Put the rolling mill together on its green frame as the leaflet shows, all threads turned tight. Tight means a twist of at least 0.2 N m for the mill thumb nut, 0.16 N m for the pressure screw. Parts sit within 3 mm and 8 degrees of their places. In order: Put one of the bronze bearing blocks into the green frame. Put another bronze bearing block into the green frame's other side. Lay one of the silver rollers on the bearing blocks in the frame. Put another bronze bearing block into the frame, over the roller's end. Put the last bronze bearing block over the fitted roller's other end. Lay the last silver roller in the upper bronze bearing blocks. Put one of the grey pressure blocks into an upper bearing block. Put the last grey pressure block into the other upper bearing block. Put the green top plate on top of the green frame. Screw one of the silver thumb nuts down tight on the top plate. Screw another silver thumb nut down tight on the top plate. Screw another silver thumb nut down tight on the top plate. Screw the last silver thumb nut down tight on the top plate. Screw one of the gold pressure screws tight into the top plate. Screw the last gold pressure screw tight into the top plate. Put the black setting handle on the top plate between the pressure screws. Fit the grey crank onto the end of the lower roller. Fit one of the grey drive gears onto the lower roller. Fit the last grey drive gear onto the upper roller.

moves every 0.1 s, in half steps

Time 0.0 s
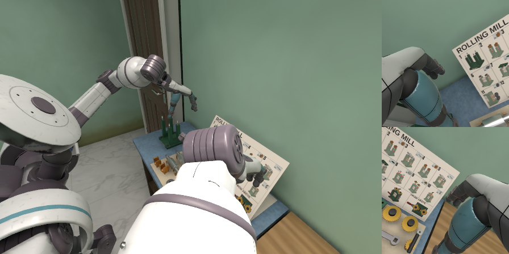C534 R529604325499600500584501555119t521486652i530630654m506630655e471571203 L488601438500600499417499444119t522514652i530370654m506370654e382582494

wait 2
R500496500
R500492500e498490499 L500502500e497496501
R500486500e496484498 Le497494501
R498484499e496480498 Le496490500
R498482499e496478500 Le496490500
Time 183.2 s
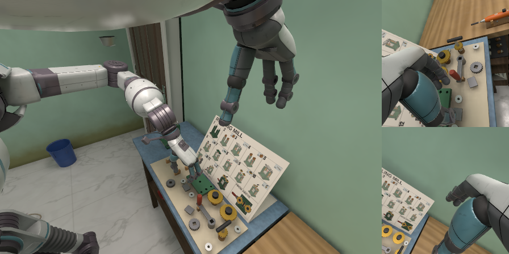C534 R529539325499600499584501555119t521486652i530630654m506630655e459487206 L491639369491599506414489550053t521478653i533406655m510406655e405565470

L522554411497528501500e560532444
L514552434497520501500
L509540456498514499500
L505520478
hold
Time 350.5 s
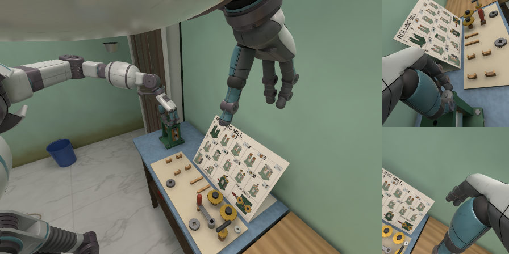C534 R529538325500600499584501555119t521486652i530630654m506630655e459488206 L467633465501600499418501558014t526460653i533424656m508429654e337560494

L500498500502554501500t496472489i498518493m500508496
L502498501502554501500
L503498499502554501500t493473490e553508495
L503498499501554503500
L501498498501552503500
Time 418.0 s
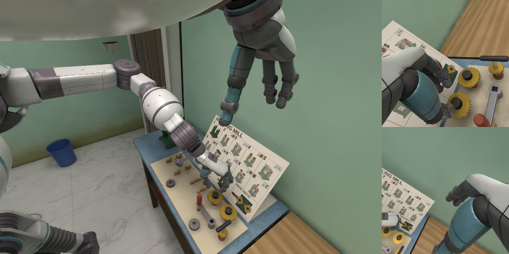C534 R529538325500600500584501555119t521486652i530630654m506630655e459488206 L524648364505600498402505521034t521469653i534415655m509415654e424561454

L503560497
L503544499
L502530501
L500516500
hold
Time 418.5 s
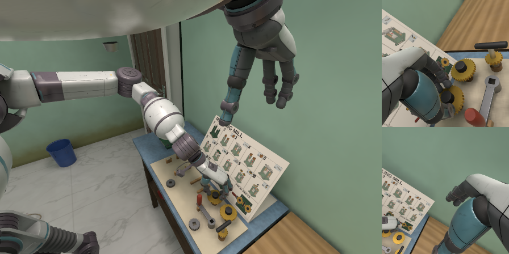C534 R529538325500600500584501555119t521486652i530630654m506630655e459488206 L524659363505600498402505522034t521469653i534415655m509415654e424569452

hold
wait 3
L499500502
hold
hold
L498500499
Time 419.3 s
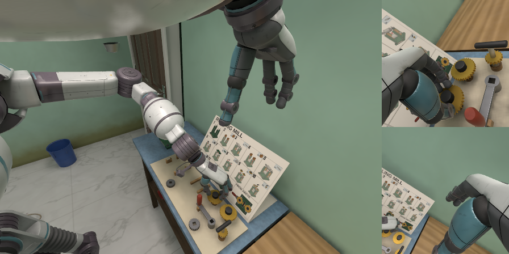C534 R529538325499600500584501555119t521486652i530630654m506630655e459488206 L524659363505600498402506521034t521469653i534415655m509415654e424569452

hold
hold
Lt500497500i500505500m500503500
Lt500495500i500506500m500505500
Li500506500m500505500
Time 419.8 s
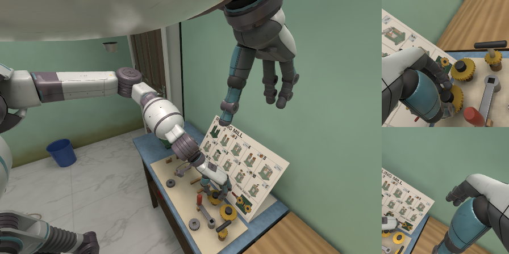C534 R529538325499600500584501555119t521486652i530630654m506630655e459488206 L524659363505600498402505521028t521467653i534420655m509418655e424569452

Lt500496500i500506500m500505500
Lt500496500i500506500m500505500
Lt500496500i500506500m500505500
Lt500499500i499502500m500501500
Lt501492498i499504498m500503498
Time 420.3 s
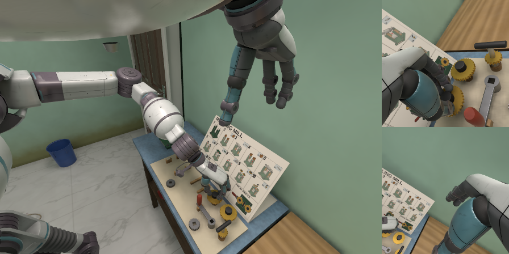C534 R529538325499600500584501555119t521486652i530630654m506630655e459488206 L524658363505600498402506521021t521465654i534425656m509423655e424569452

Lt502483495i498508497m500506497
Lt502478493i498511496m499509496
hold
Li498512496m499510496
L500486500
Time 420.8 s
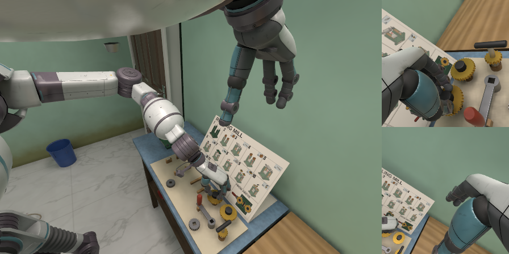C534 R529538325499600500584501555119t521486652i530630654m506630655e459488206 L524659363505600498402505521018t521462653i534425655m508423654e424569452

L500464500e503470503
L499436508e497450512
L492416518e488438523
L479420543e469442541
L461438572e447450560
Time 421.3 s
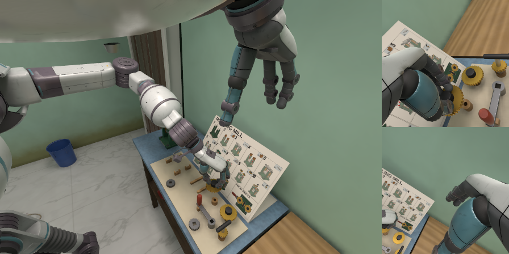C534 R529539325499600500584501555119t521486652i530630654m506630655e459488206 L522643369506600499403506522017t521462653i534425655m508424654e421558457

L451458601e426458572
L447464608e417462573
L447462608e413460568
L446464605e410460563
L446464605e408460558
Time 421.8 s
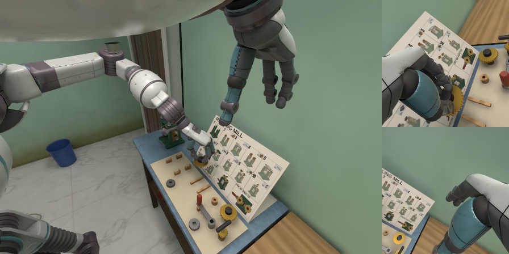C534 R529538325499600500584501555119t521486652i530630654m506630655e459488206 L508634395506600498403506522017t521462653i534425655m508424654e401549475

L446464605e409462551
L448464606e406462548
L448464606e404464543
L448464606e402464537
L447462608e403468531
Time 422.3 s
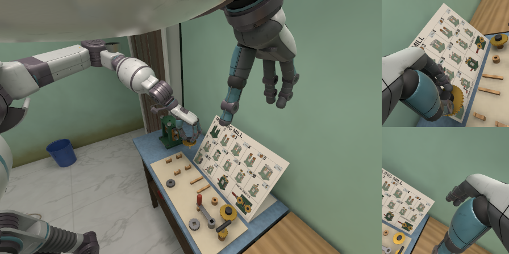C534 R529538325499600500584501555119t521486652i530630654m506630655e459488206 L495625421506600498403507521017t521462653i534425655m508424654e377540486

L448462606e402472528
L446464605e404476523
L446466605e406482519
L448462606e406486515
L448464606e409494512
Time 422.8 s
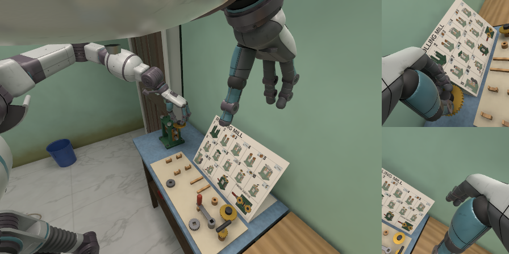C534 R529539325499600500584501555119t521486652i530630654m506630655e459489206 L482616447506600498403507522017t521462653i534425655m508424654e352535492

L448462606e411496508
L451474601
L457488590
L470512563
L485530533
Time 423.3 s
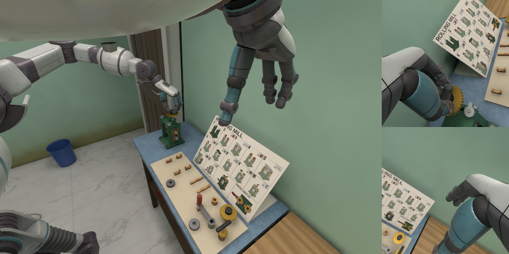C534 R529538325499600500584501555119t521486652i530630654m506630655e459488206 L471613468506600498403507522017t521462653i534425655m508424654e334538494

L497532507
hold
hold
L501496498500498500500
hold
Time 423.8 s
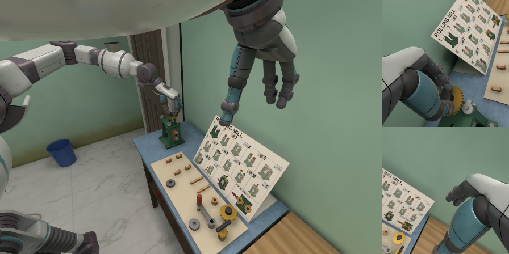C534 R529538325499600500584501555119t521486652i530630654m506630655e459488206 L471617468506600498402506521017t521462653i534425655m508424654e334539494

hold
hold
hold
hold
Le503492499
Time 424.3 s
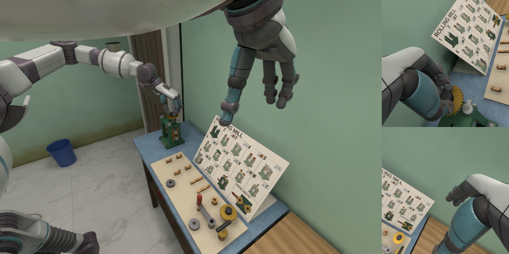C534 R529539325499600500584501555119t521486652i530630654m506630655e459488206 L471617468506600498402506521017t521462653i534425655m508424654e334539494

L502502496504500502500
L504504495505500502500
L504508495
L503510497
L501510498
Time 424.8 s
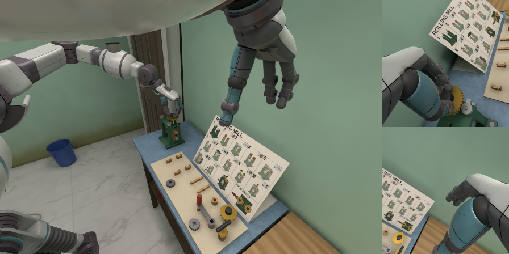C534 R529539325499600500584501555119t521486652i530630654m506630655e459488206 L472619467504600500402504521017t521462653i534425655m508424654e336538494

L500510500
L499508502
L498510499
L498498499
hold
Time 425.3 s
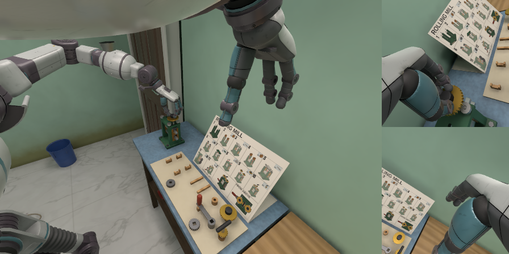C534 R529539325499600500584501555119t521486652i530630654m506630655e459488206 L472620467505600500402504521017t521462653i534425655m508424654e337539494

hold
hold
hold
hold
hold
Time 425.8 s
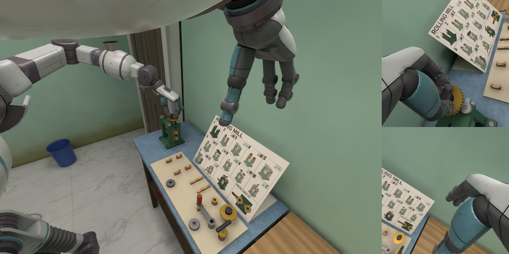C534 R529538325499600500584501555119t521486652i530630654m506630655e459488206 L472620467505600500402505521017t521462653i534425655m508424654e336539494

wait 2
L500500500
L502500501
hold
L503498499
L502498496
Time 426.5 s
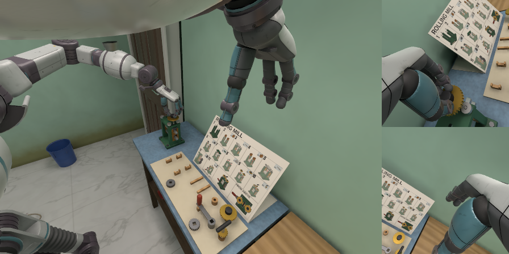C534 R529538325499600500584501555119t521486652i530630654m506630655e459488206 L472620467505600500402504521017t521462653i534425655m508424654e337539494

hold
L497500497
L496498500
L495498502
L497498503
